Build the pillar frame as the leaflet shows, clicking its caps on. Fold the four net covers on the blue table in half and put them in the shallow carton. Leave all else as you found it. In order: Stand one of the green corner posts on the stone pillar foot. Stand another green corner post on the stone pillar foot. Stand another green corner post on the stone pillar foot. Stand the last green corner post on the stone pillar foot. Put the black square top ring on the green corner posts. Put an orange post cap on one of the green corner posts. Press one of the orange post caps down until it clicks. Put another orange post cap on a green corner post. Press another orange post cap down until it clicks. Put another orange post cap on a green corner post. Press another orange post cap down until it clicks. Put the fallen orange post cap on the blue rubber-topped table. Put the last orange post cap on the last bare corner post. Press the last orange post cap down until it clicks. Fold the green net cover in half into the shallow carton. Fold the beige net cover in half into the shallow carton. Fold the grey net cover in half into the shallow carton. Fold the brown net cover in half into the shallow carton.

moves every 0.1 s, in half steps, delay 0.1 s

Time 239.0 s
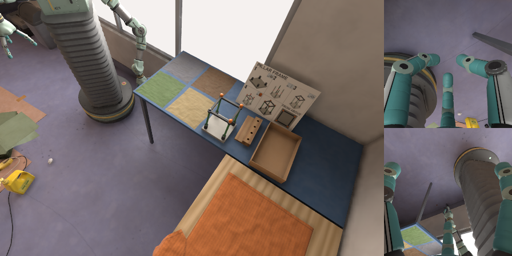C558 R269692492500600500506500600142t500418647i571541647m429541647e200644503 L416844563513598489574482435030t500523646i520489647m480488647e414728609

L513554534503500499500
L513554534503500499500
L512552533
L512544529501500498500
L508534523502500496500
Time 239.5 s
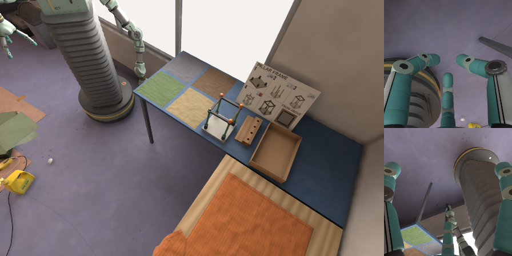C558 R269692492500600500506500600142t500418647i571541647m429541647e200644503 L419856569514599490574483435030t500523646i520489647m480488647e405734605

L507520513
L503508506
hold
hold
hold
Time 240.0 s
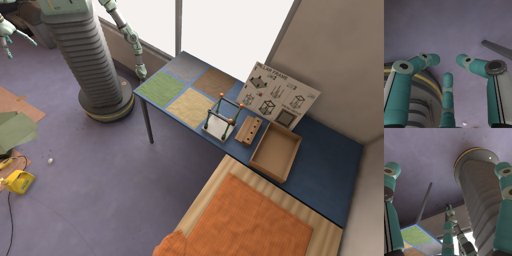C558 R269692492500600500506500600142t500418647i571541647m429541647e200644503 L420861572515598491574483435030t500523646i520489647m480488647e398738601

hold
L495496497499498502500
L486498488495496504500
L476498478491492509500
L466498466487488511500
L459496458483486516500
L452494445477482517500
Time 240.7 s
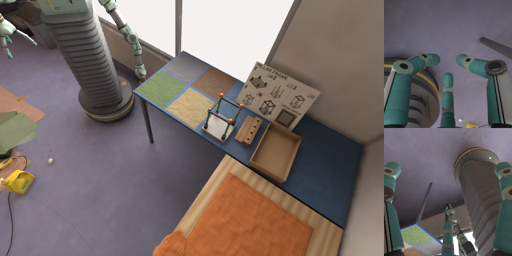C558 R269692492500600500506500600142t500418647i571541647m429541647e200644503 L417861569512599488577483438030t500523646i520489647m480488647e398738601

L450490432472476519500e482510500
L448486423469472520500e478512502
L451480413466468521500e477512501
L459472408462464520500e475512500
L472466404458458519500e473512499
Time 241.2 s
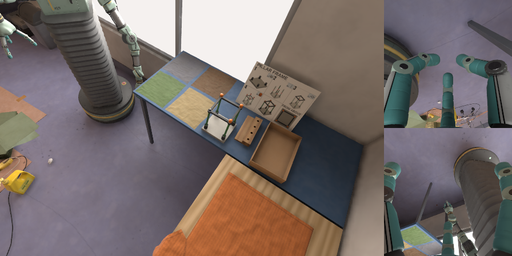C558 R269692492500600500506500600142t500418647i571541647m429541647e200644503 L407859555502596471588484455030t500523646i520489647m480488647e394740601

L485460406458454516500e472512501
L502456411459448512500e471514503
L520454420460442511500e469514504
L538454437463436510500e468514505
L554458458467432507500e467514507
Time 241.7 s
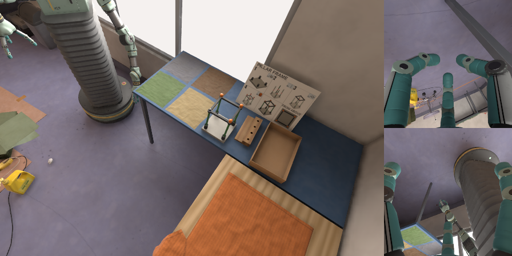C558 R269692492500600500506500600142t500418647i571541647m429541647e200644503 L405852534506584446599487491030t500523646i520489647m480488647e389742601

L567464481472428506500e467512507
L571474506479426505500e466512509
L574484531487424507500e466512509
L570496555494424511500e465512511
L567504574500424513500e467510512
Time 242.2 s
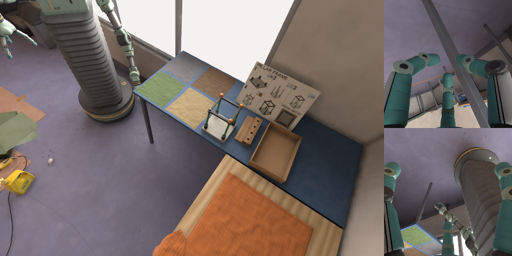C558 R269692492500600500506500600142t500418647i571541647m429541647e200644503 L418845530532574441591494541030t500523646i520489647m480489647e382745603

L558512587502424517500e469510511
L550516597503426520500e475508509
L539520600504428522500e480506508
L528522601504434527500e484504505
L515524596503438529500e485502503
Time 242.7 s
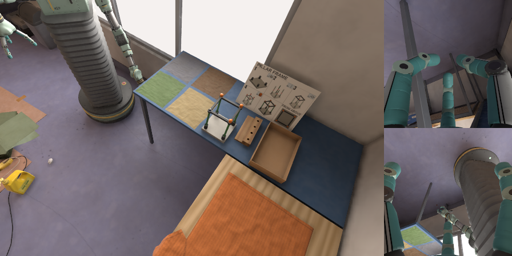C558 R269692492500600500506500600142t500418647i571541647m429541647e200644503 L431848548548579463558503582030t500523646i520489647m480489647e377747606

L500524589502444530500e486502504
L490522578500450530500e486502504
L483520570498456529500e488504505
L480518559497462528500e489502503
L476516549496468525500e492502502
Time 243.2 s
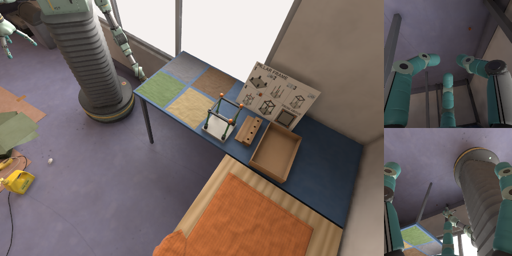C558 R269692492500600500506500600142t500418647i571541647m429541647e200644503 L431853566541589482521510597030t500523646i520489647m480489647e374747608

L479512539495472522500e493502501
L481510531495478518500e495502502
L485506524496482516500e496502500
L487504516496488512500
L493502510
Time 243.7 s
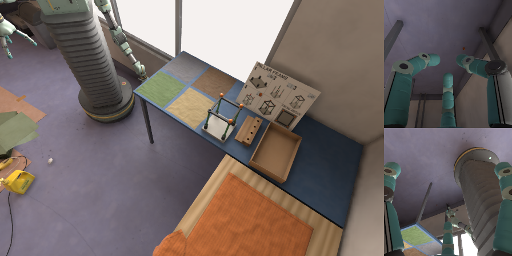C558 R269692492500600500506500600142t500418647i571541647m429541647e200644503 L427857574530594487500514599030t500523646i520489647m480489647e372748609

hold
hold
L499498502500498500500
hold
L500496500
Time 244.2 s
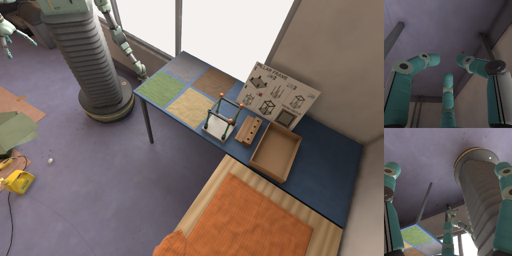C558 R269692492500600500506500600142t500418647i571541647m429541647e200644503 L426857575528595487496515599030t500523646i520489647m480489647e371748609

hold
R501500503 L502500501
R501504503e503508499 L499506502e504506497
R501512503e503516499 L502512501e504514497
R501522503e503524499 L500522500e500526500
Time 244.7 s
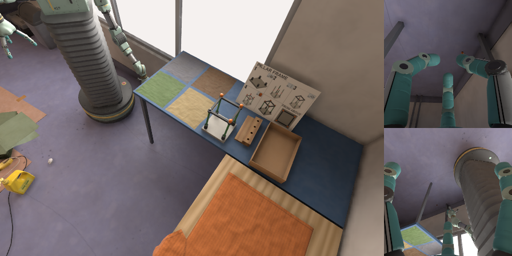C558 R269692492500600500506500600142t500418647i571541647m429541647e200644503 L426858575528595487495515599030t500523646i520489647m480489647e372748609

R501530503e503534499 L499530502e500534500
R499538502e503542499 L499540502e498544499
R499546502e501550498 L501546503e501550498
R499554502e501556498 L500556500e506552494
R501560503e501560498 L500562500e513552489
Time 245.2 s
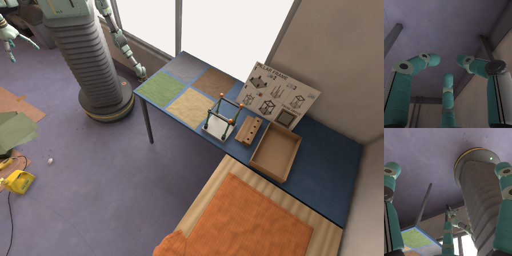C558 R269699492500600500506500600142t500418647i571541647m429541647e200651503 L426865575528595487495515599030t500523646i520489647m480489647e372755609

R501562503e501560498 L500564500e515552485
R501558503e501558498 L502558501e509554491
R501554503e501556498 L501556503e505554496
R501552503e501556498 L501552503e501556498
R501550503e501556498 L499552502e501554498
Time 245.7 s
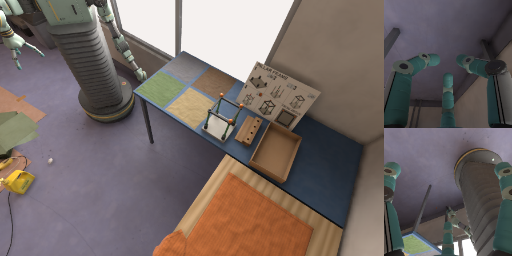C558 R269712492500600500506500600142t500418647i571541647m429541647e200663503 L426877575528595487495515599030t500523646i520489647m480489647e373766607

R501552503e501556498 L500552500e502554496
R499550502e503554499 L500550500e500554500
R499552502e501554498 L502552501e501554498
R499552502e501554498 L502552501e502554496
R501552503e501554498 L499552502e502554496
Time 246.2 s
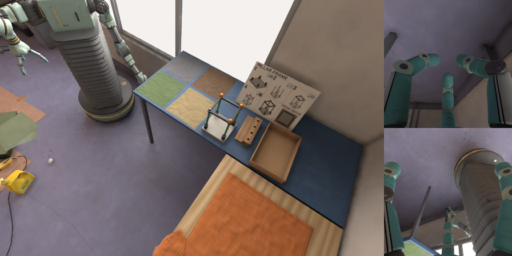C558 R269723492500600500506500600142t500418647i571541647m429541647e200674503 L426888575528595487495515599030t500523646i520489647m480489647e373777607

R501550503e503554499 L500550500e501552498
R501548503e503552499 L499550502e500554500
R501548503e503552499 L499550502e499554502
R501552503e501554498 L499552502e504554497
R501552503e501556498 L500552500e505552496
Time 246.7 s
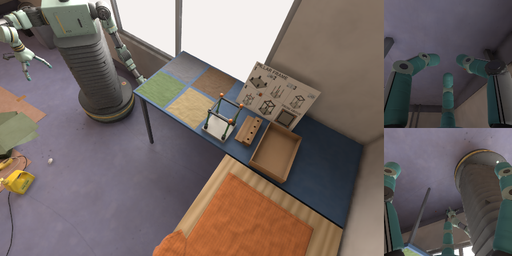C558 R269734492500600500506500600142t500418647i571541647m429541647e200685503 L426899575528595487495515599030t500523646i520489647m480489647e373788607

R499552502e501556498 L500552500e505552496
R499550502e501554498 L500550500e502552496
R499550502e501552498 L500550500e502552496
R501550503e503552499 L500550500e501552498
R501550503e503552499 L500550500e500554500
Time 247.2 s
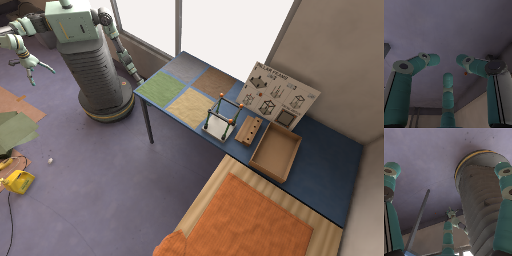C558 R269745492500600500506500600142t500418647i571541647m429541647e200696503 L426910575528595487495515599030t500523646i520489647m480489647e374799607

R501548503e503552499 L502550501e497556501
R501550503e501556498 L501552503e498556499
R499554502e501556498 L499554502e502554496
R499552502e501556498 L499552502e502554496
R499550502e501552498 L500550500e500554500
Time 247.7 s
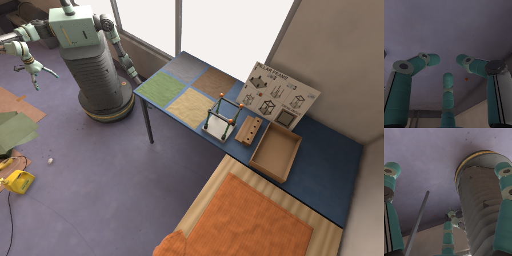C558 R269756492500600500506500600142t500418647i571541647m429541647e200707503 L426921575528595487495515599030t500523646i520489647m480489647e373810607

R501552503e501556498 L500552500e504554497
R501550503e503554499 L500552500e500554500
R501552503e503556499 L500554500e502554496
R499554502e501556498 L500554500e502556496
R499554502e501556498 L499554502e501556498
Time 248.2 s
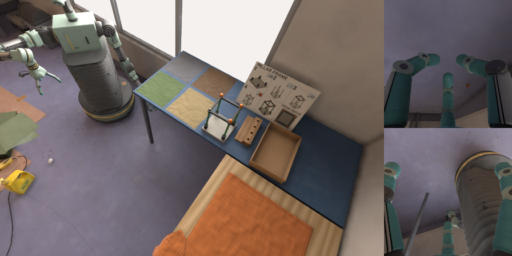C558 R269767492500600500506500600142t500418647i571541647m429541647e200718503 L426932575528595487495515599030t500523646i520489647m480489647e374821607

R499552502e501556498 L500552500e500556500
R502550501e503554499 L500550500e499556502
R502550501e503554499 L500552500e500556500
R502550501e503554499 L500552500e497556501
R499548502e503554499 L500548500e494558503
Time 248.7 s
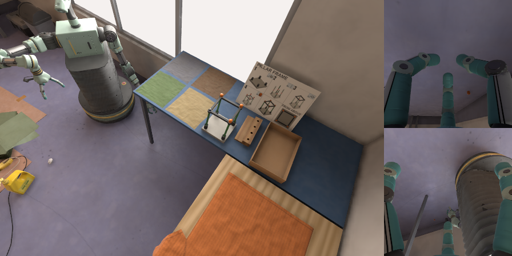C558 R269778492500600500506500600142t500418647i571541647m429541647e200729503 L426944575528595487495515599030t500523646i520489647m480489647e373832607

R499542502e503550499 L500542500e488558510
R499534502e503542499 L499534502e488548510
R501524503e503530499 L499526502e493536505
R501516503 L500516500e498520499
hold
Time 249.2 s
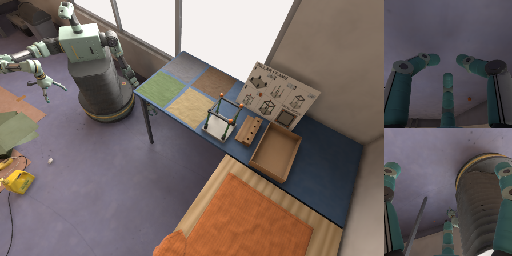C558 R269787492500600500506500600142t500418647i571541647m429541647e200739503 L426952576528595487495515599030t500523646i520489647m480489647e371843609

hold
hold
hold
B500504500
B500516500
B501532500
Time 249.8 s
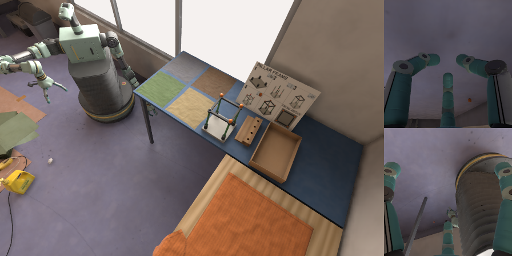C558 R269788492500600500506500600142t500418647i571541647m429541647e201740503 L426953576528595487495515599030t500523646i520489647m480489647e372844609

B501546500
B501556501
B501561501
B501561501
B501555500
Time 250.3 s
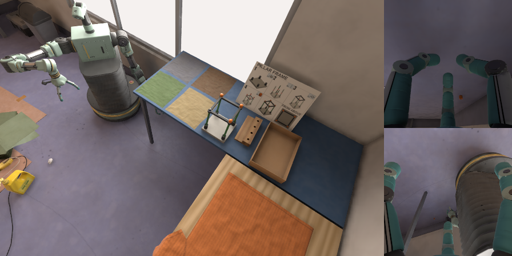C558 R292788500500600500506500600142t500418647i571541647m429541647e223740510 L449954583528595487495515599030t500523646i520489647m480489647e394844616

B501546500
B501533500
B501517500
B504508501
B513511502
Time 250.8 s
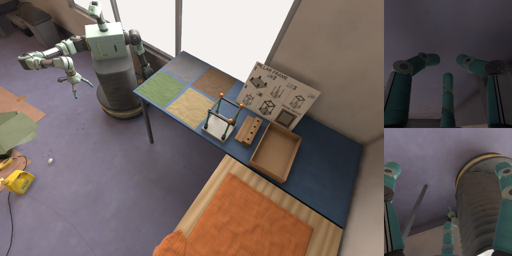C558 R313788506500600499506501600142t500418647i571541647m429541647e243740516 L469954589527595487495515599030t500523646i520489647m480489647e414844623

B525523504
B536534505
B542540506
B542540506
B537535506
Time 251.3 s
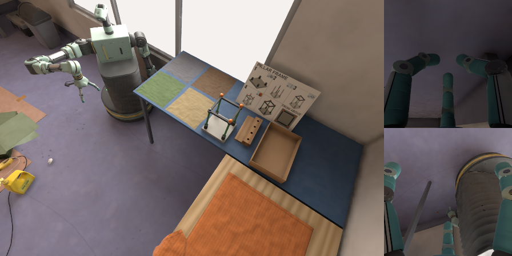C558 R330788497500600500504500600142t500418647i571541647m429541647e261740506 L485954582528595487494515599030t500523646i520489647m480489647e430844615

B529527505
B518517503
hold
hold
hold
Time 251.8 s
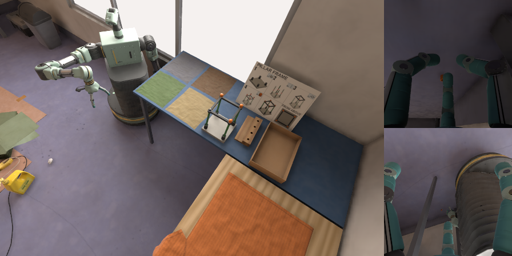C558 R347788488500600500503500600142t500418647i571541647m429541647e278740497 L501954576528595488492515599030t500523646i520489647m480489647e446844608

hold
hold
hold
hold
hold
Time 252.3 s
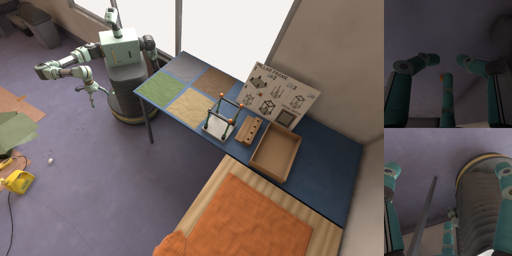C558 R346788488500600500503500600142t500418647i571541647m429541647e278740497 L501954576528595488492515599030t500523646i520489647m480489647e445844608

B502501500
B512507500
B526515501
B538523501
B544526501
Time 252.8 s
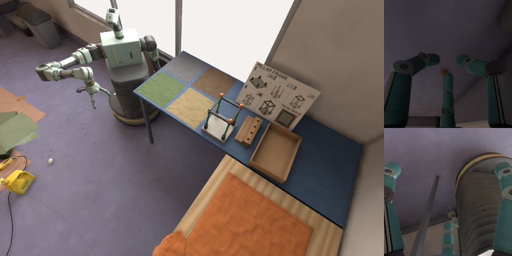C558 R352788484501600499503501600142t500418647i571541647m429541647e282740494 L507953572529595487492515599030t500523646i520489647m480489647e450844605

B543525501
B533520501
B518511501
hold
hold
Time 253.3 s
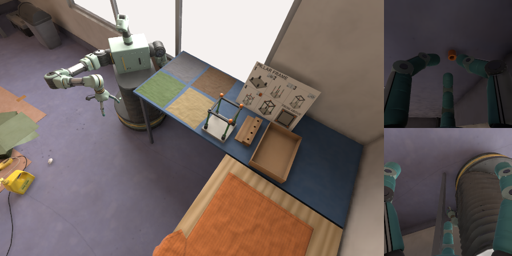C558 R369788471500600500502500600142t500418647i571541647m429541647e299740480 L522954560528595488492515599030t500523646i520489647m480489647e466844592

hold
hold
hold
hold
hold
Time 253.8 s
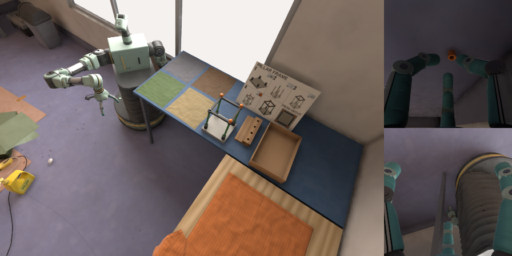C558 R367788472500600500502500600142t500418647i571541647m429541647e298740480 L521954560528595488492515599030t500523646i520489647m480489647e466844592

hold
R499502502 L500504500e501506498
R500516500e501520498 L500516500e501518498
R500532500e501534498 L500532500e501534498
R501540503e503542499 L500538500e500542500
R501532503e503536499 L500534500e500538500
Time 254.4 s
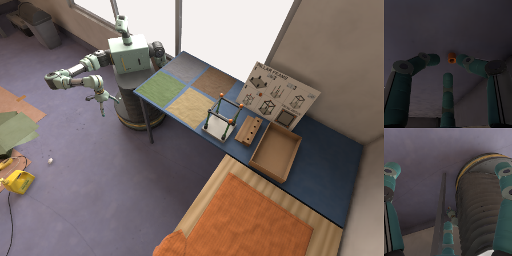C558 R367792472500600500502500600142t500418647i571541647m429541647e298742480 L521957560528595488492515599030t500523646i520489647m480489647e466846592

R501516503
hold
hold
hold
hold
R503494499505496496500
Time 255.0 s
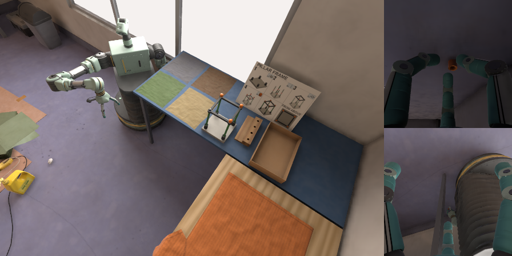C558 R367795472500600500502500600142t500418647i571541647m429541647e299747480 L521960560528595488492515599030t500523646i520489647m480489647e466851592

R509488496507492490500
R515482490513486484500
R520476488518482480500
R524472485521478477500
R525470484522478476500
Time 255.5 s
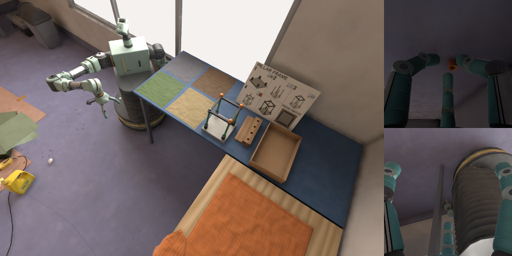C558 R370793470509599508494493600142t500418647i571541647m429541647e298748480 L521960560528595488492515599030t500523646i520489647m480489647e466851592

R525472484522476476500
R525472484522478476500
R525472484522478476500
R526470485522478476500
R526472485522478476500
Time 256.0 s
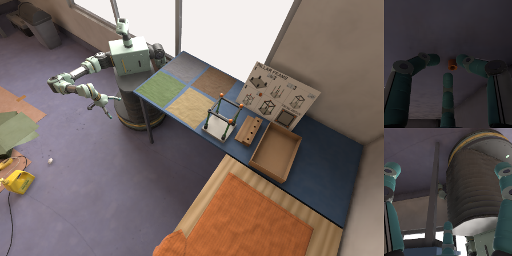C558 R376787467523594526476479595142t500418647i571541647m429541647e300749479 L521960560528595488492515599030t500523646i520489647m480489647e466851592

R526472485522476476500
R526472485522476476500
R525472484520478475500
R523476487518482478500
R516482491514486482500
